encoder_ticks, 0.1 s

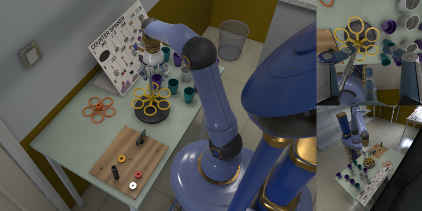R joints 12 21 -18 97 5 62 93, 467 -207 206, 0 -3 -100, -55 -83 3, 70, tips 0 -43 146, 37 22 146, -37 21 146. Torso joints 529. Base. Camera -27 550 1156, 33 -51 -79, -86 -51 -2
2186,2284,1849,3155,2106,2756,3102,70,0,-43,146,37,22,146,-37,21,146,529,0,0,2048

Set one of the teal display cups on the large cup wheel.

2241,2332,1824,3156,2156,2718,3113,71,0,-44,146,37,22,146,-37,22,146,529,0,0,2048
